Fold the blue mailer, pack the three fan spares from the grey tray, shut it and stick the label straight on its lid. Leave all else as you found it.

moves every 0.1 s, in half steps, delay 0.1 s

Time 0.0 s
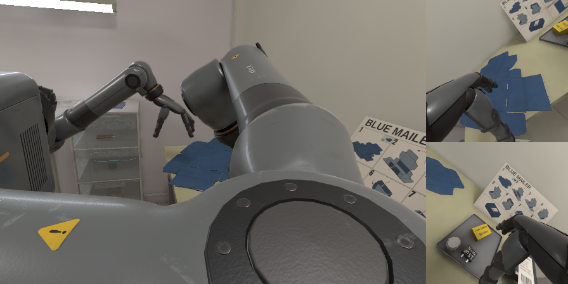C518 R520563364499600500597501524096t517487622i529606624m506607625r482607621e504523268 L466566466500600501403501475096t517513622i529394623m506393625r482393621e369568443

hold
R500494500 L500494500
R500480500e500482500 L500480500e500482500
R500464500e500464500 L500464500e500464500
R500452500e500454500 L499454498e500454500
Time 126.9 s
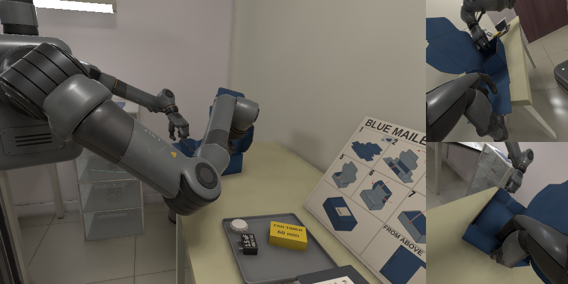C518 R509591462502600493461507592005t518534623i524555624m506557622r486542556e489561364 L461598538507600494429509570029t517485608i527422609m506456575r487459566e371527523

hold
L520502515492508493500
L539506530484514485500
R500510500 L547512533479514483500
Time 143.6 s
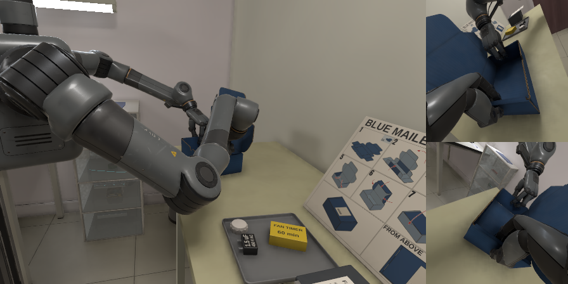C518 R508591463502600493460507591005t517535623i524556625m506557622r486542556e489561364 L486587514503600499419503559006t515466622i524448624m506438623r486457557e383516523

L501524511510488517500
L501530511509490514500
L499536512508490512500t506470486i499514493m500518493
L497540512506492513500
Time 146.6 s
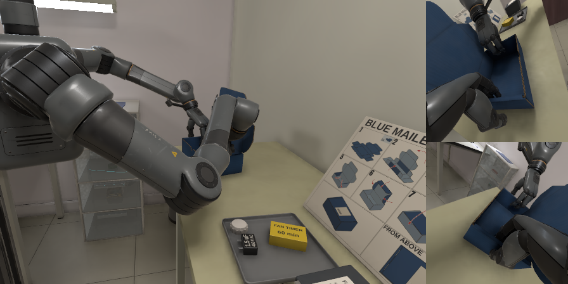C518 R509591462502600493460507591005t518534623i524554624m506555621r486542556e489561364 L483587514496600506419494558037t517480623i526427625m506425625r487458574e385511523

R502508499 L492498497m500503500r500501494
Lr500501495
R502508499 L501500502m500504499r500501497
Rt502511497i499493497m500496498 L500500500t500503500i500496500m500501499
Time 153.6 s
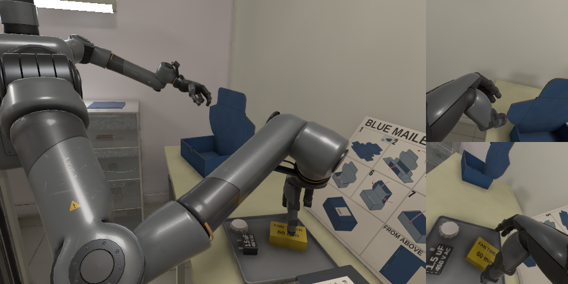C518 R544585379498600500525501597089t517494623i528599625m506599625r487540567e468561312 L488551541545567441421500439035t517479623i526428625m506428625r487460567e366503523

L497498499
hold
L500500500
hold
R500504500t500503500i500497500m500497500
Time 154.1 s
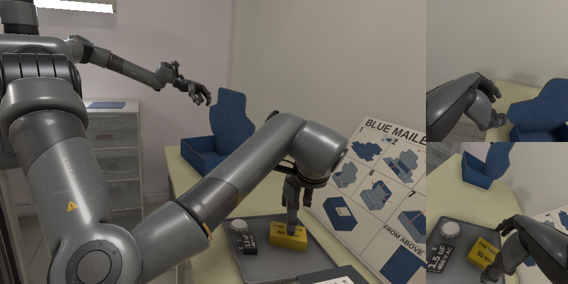C518 R543584378499600500525500597089t517494623i528599625m506599625r487540567e467561312 L487551541545567441421500439035t517479623i526428625m506428625r487460567e366502523

R499518498500502500500t500505500i499495500m500495500
R500536496t500505500i499495500m500495500
R500546496t500505500i500495500m500495500
R501550497t500505500i500495500m500495500
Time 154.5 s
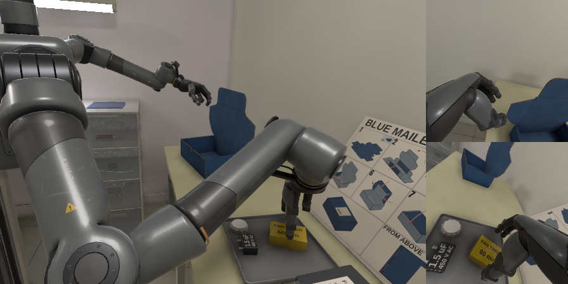C518 R543589378498600500526501597080t517498624i528595625m506595625r487540567e466562312 L488551541545567441421500439035t517479623i526428625m506428625r487460567e366503523

R500542500502500499500t500505500i500495500m500495500
R498530501t500505500i500495500m500495500
R499516498t500505500i499495500m500495500
Rt500505500i500495500m500495500
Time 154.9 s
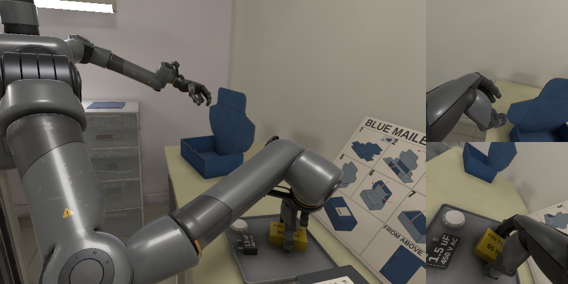C518 R543597378499600501526500597069t517504624i527589625m506589625r487540567e464564312 L488551541545567441421500439035t517479623i526428625m506428625r487460567e366503523

Rt500504500i500495500m500495500
Rt500504500i500495500m500495500
Rt500504500i500495500m500495500
Rt500505500i500495500m500495500
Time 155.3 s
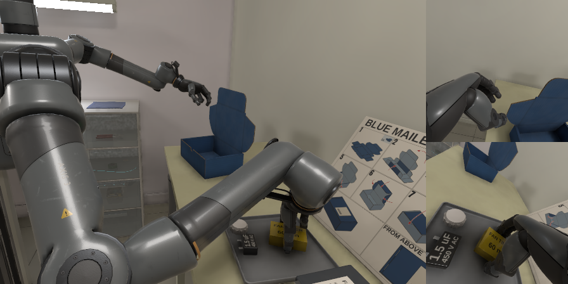C518 R543598378499600501526500596059t517508624i527582625m506584624r487540567e463565312 L488551541545567441421500439035t517479623i526428625m506428625r487460567e366503523

Ri500495500m500495500
Rt500499500i500499500m500495500
Rt500501500m500500501
Rt500506500i500498500m500499500r500500499
Rt501511499i500496499m500498499r500500497
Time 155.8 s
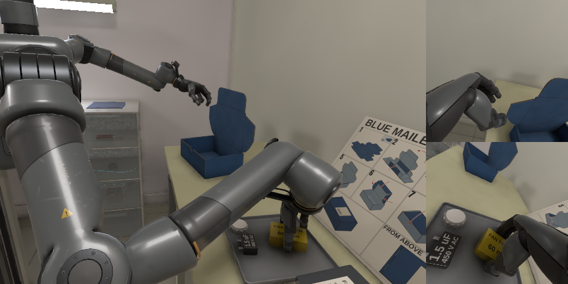C518 R543598378499600501526500597053t517509624i526579625m506579625r487540567e463565312 L488551541545567441421500439035t517479623i526428625m506428625r487460567e366503523

Rt501512499i500495499m500496499
Rr500500497
Rt501512499i499493500m500494499r500500497
R501496502r500500497
R499476503r500500497
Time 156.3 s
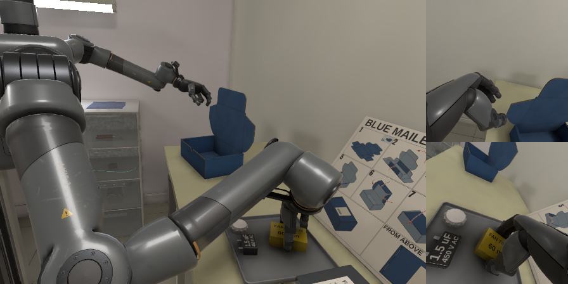C518 R543598378499600500526500596051t517512623i526579624m506579624r487541563e463565312 L488551541545567441421500439035t517479623i526428625m506428625r487460567e366503523

R497456508500502500500
R489450528500506500500r500500497
R478456552500512500500
R469466575500516500500
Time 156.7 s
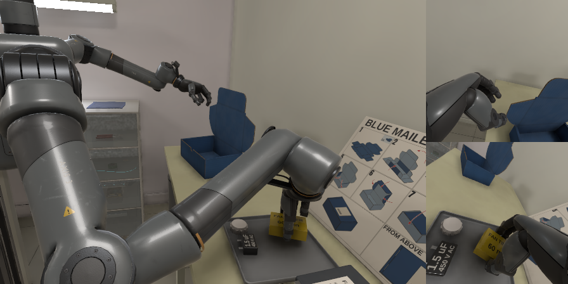C518 R542591380499600501528500596051t517512623i526578625m506579624r487541560e465563312 L488551541545567441421500439035t517479623i526428625m506428625r487460567e366503523

R464472592500520500500r500501498
R460474599500520500500
R459474599500520500500e520520546
R460474597500522500500r500502499
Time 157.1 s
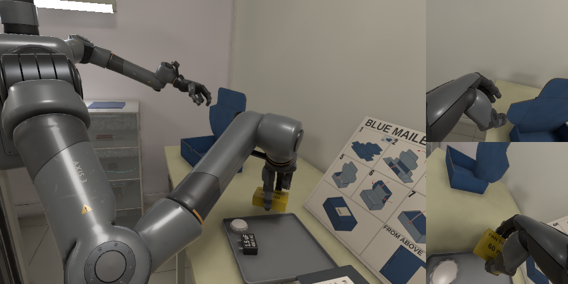C518 R535584399499600500541501591051t517512623i526578625m506579624r487541557e468565317 L488551541545567441421500439035t517479623i526428625m506428625r487460567e366502523

R460474599502522499500
R460474599502520499500
R459474599502520499500
R460478597500520500500
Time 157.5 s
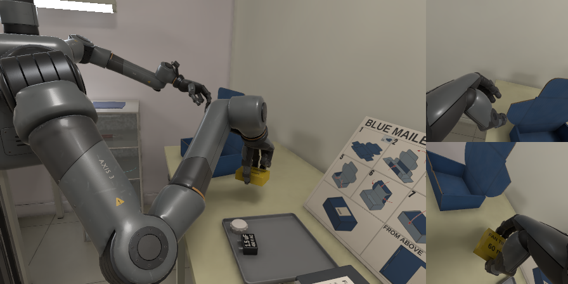C518 R526579421499600500555501583051t517512623i526578625m506579624r486543556e474569330 L488551541545567441421500439035t517479623i526428625m506428625r487460567e366502523

R457482596500520500500
R457486596502518499500
R457490596502516499500
R456496594500516500500
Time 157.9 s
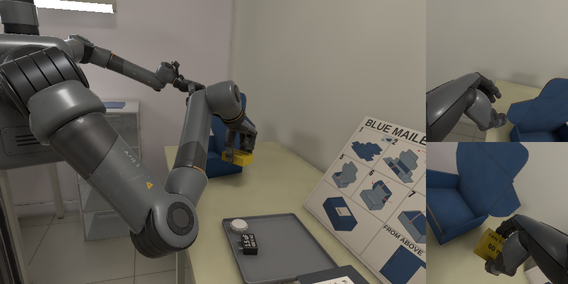C518 R517574442499600500567500574051t517512623i526578625m506579624r486543556e480570347 L488551541545567441421500439035t517479623i526428625m506428625r487460567e366502523

R457500591500516500500
R456504589500514500500
R454506590502514499500
R453504589502514499500
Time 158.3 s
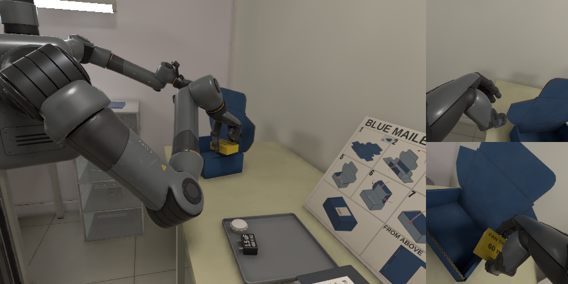C518 R508574462499600500575501566051t517512623i526578625m506579624r486543556e481569367 L488551541545567441421500439035t517479623i526428625m506428625r487460567e366502523

R454504590501514502500
R454504590501514502500e506460577
R454504590502514499500e522440569
R456504589502514499500e521430572
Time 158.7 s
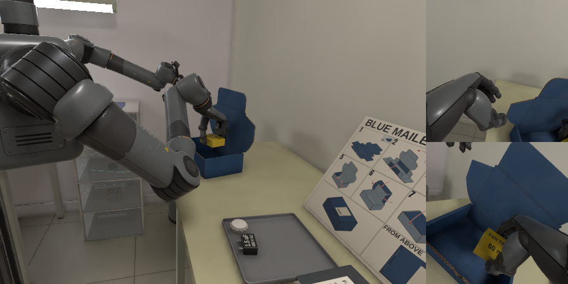C518 R497575482499600500582501557051t517512623i526578625m506579624r486543556e479564385 L488551541545567441421500439035t517479623i526428625m506428625r487460567e366502523

R459504581502512499500e510430573
R474502552e504454545
R493500517501502502500
hold
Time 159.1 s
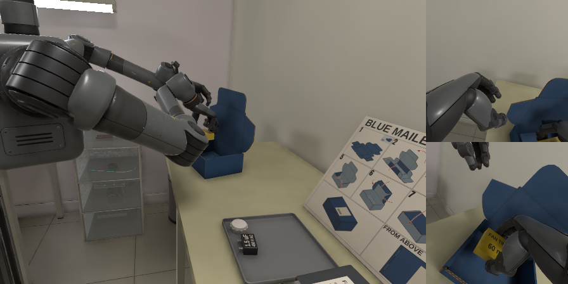C518 R489576499501600500587500550051t517512623i526578625m506579624r486543556e482551398 L487551541545567441421500439035t517479623i526428625m506428625r487460567e366502523

hold
hold
hold
R498534501e508498494
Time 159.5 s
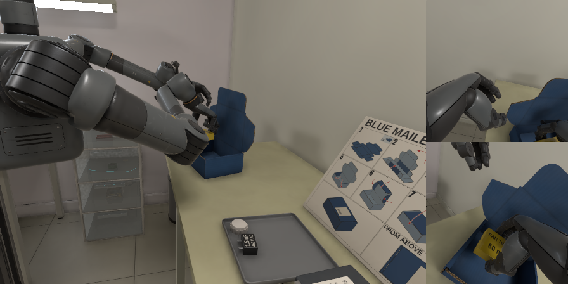C518 R490577499499600500587501550051t517512623i526578625m506579624r486543556e482550398 L488551541545567441421500439035t517479623i526428625m506428625r487460567e366502523

R500570500e507504488
R504582498e498514487
R502574499e491520491
R498558501e491518495
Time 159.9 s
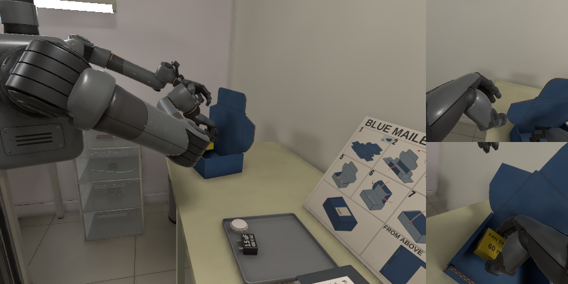C518 R490588499500600500587501550051t517512623i526578625m506579624r486543556e483552397 L488551541545567441421500439035t517479623i526428625m506428625r487460567e366502523

R498538501
R500518500
hold
hold
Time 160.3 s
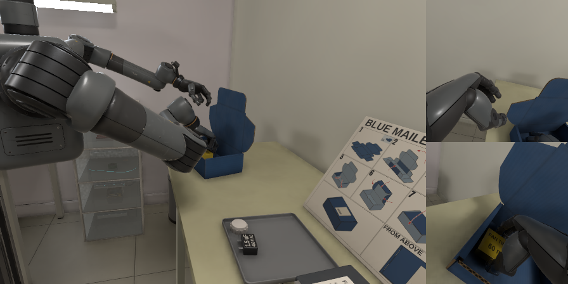C518 R490598499499600500587500550051t517512623i526578625m506579624r486543556e481554396 L488551541545567441421500439035t517479623i526428625m506428625r487460567e366503523

R501498497
hold
Rt500509499i500495499m500496499
Rt500503500i500498500m500499500
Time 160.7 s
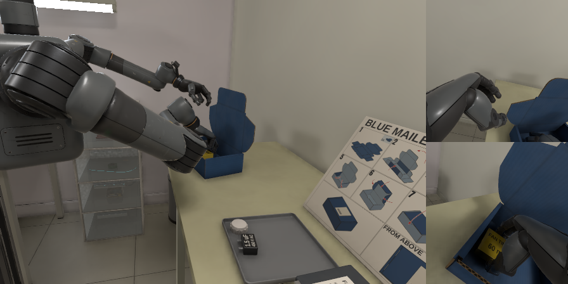C518 R490597499499600500587500550051t517512623i526578625m506579624r486543556e481555396 L488551541545567441421500439035t517479623i526428625m506428625r487460567e366503523

Rt500499500i500501500m500501500
Rt500499500i500502500
Rt500498500i500502500m500502500
Rt500498500i500502500m500503500
Rt500495500i501507500m500506500r500499502
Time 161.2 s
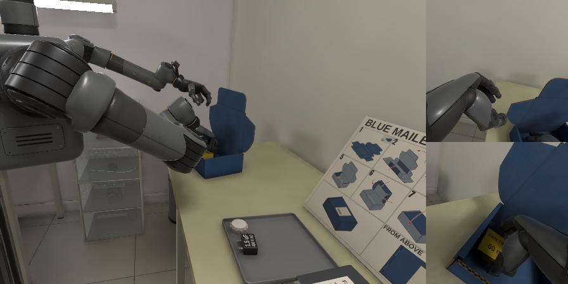C518 R490597499499600500587501550055t517509623i527580625m506581624r486543556e481555396 L488551541545567441421500439035t517479623i526428625m506428625r487460567e366503523

Ri501507500m500507500r500498506
Rt500497500m500505500r500497506
Rr500498507
Rr500499505
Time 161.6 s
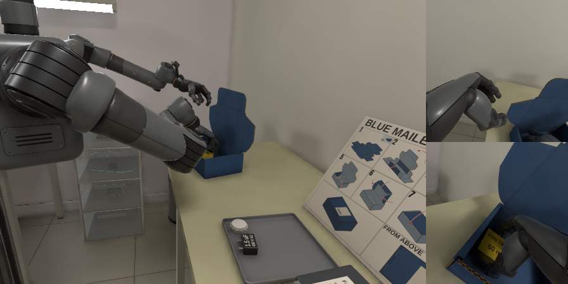C518 R490597499499600500587501550066t516505623i527587625m506587624r487541561e481554396 L488551541545567441421500439035t517479623i526428625m506428625r487460567e366503523

Rr500500504
R500496500t500501500
R500478500
R500454500
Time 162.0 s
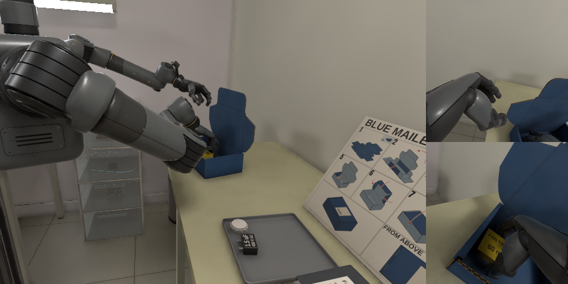C518 R490597499499600500587501550067t516505623i527588625m506588624r487540566e481554396 L488551541545567441421500439035t517479623i526428625m506428625r487460567e366503523

R499430498
R500416496
R508424479e523478492
R517440457500496500500
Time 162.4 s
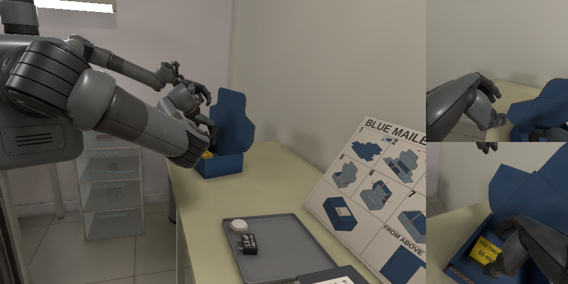C518 R490584498499600500587500550066t516505623i527588625m506588624r487540566e483551397 L488551541545567441421500439035t517479623i526428625m506428625r487460567e366503523

R529464431500492500500
R535486410500492500500
R539494400498492501500
R538496402498490501500e528510400
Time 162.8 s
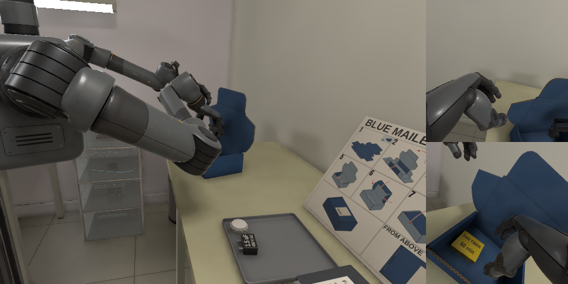C518 R495575485500600501584500554066t516505623i527588625m506588624r487540566e490552384 L488551541545567441421500439035t517479623i526428625m506428625r487460567e366503523

R538496402498490501500e522504397
R537496401498490501500e512502395
R539496400500490500500e507498393
R539496400500492500500
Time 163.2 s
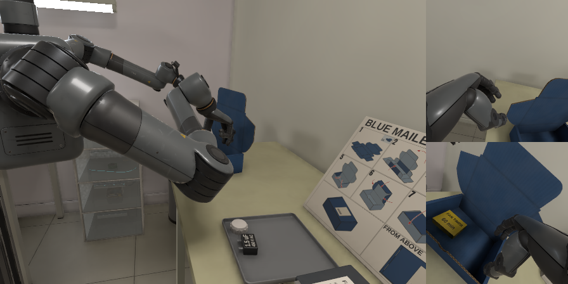C518 R503574463499600500580500560066t516505623i527588625m506588624r487540566e494554361 L488551541545567441421500439035t517479623i526428625m506428625r487460567e366502523

R537498401498492501500
R535500401498490501500
R531506401500490500500
R528512400500492500500
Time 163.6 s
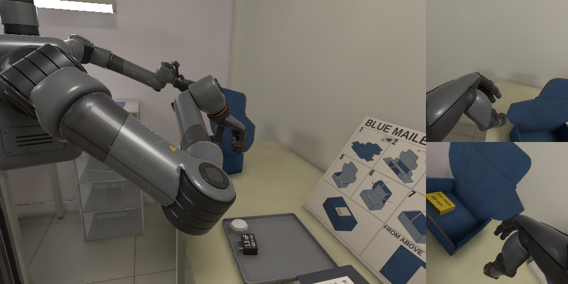C518 R512573441499600500576501565066t516505623i527588625m506588624r487540566e493552337 L488551541545567441421500439035t517479623i526428625m506428625r487460567e366503523

R523518400497492499500
R517524401497492499500e452452394
R513528401500492500500e442444397
R508528401500492500500e434446407
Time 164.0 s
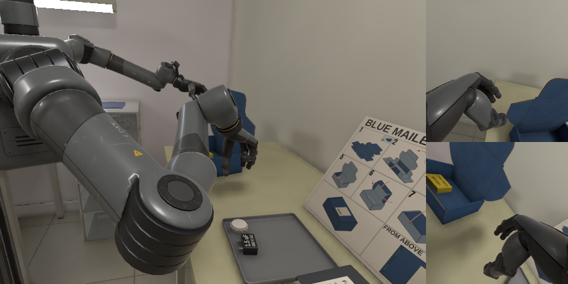C518 R517577419499600500571500570066t516505623i527588625m506588624r487540566e483544313 L488551541545567441421500439035t517479623i526428625m506428625r487460567e366503523

R504528401500492500500
R500526402498492501500
R498526403498494501500
R497526410498494501500
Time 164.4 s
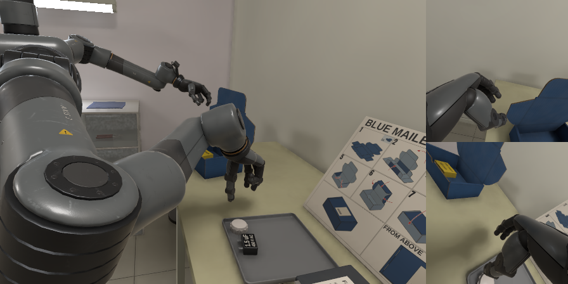C518 R518583398499600501567500574066t516505623i527588625m506588624r487540566e468532295 L488551541545567441421500439035t517479623i526428625m506428625r487460567e366503523

R497516442
R500506480
hold
hold
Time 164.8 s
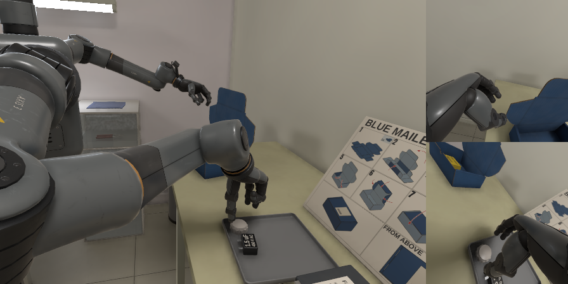C518 R517586385499600501565500576066t516505623i527588625m506588624r487540566e457528289 L487551541545567441421500439035t517479623i526428625m506428625r487460567e366503523

R499500498
hold
R499504498t500506500i500496500m500495500
R499514498
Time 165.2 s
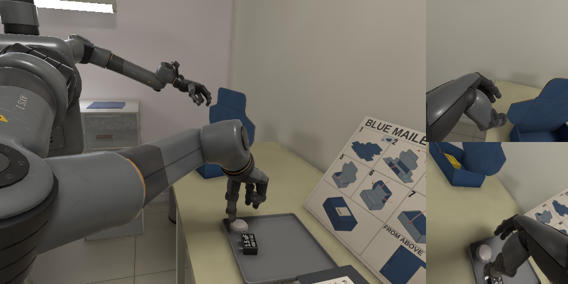C518 R518586385499600500565500576066t516505623i527588625m506588624r487540566e457528289 L488551541545567441421500439035t517479623i526428625m506428625r487460567e366503523

R499524498500498500500i500496500m500495500
R499528498t500504500i500496500m500496500
R499532498i500499500m500499500
R500532500t501506500i500497500m500497500r500500498
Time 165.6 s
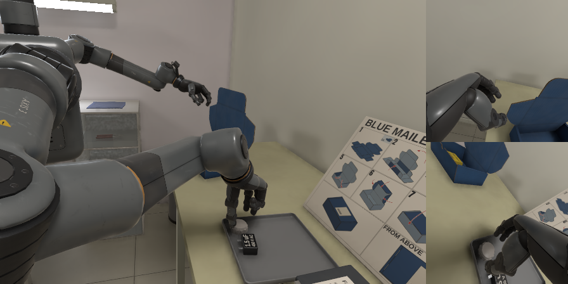C518 R517591385499600500564501577055t517511623i527583625m506582625r487540566e457529289 L488551541545567441421500439035t517479623i526428625m506428625r487460567e366503523

R500528500t501500500i500499500m500499500r500500501
R500524500t500504500i500497500m500497500r500500499
R500516500t500498500i500499500m500499500r500500501
hold
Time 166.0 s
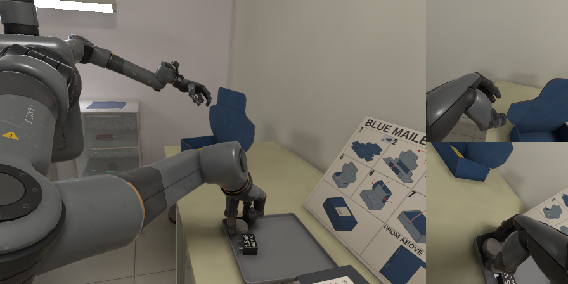C518 R517597385499600500564501577050t517515623i527581625m506580625r487540566e457533290 L488551541545567441421500439035t517479623i526428625m506428625r487460567e366503523

Rt500498500m500501500
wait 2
Rt500505500i500495500m500495500
hold
Rt500505500i500495500m500495500
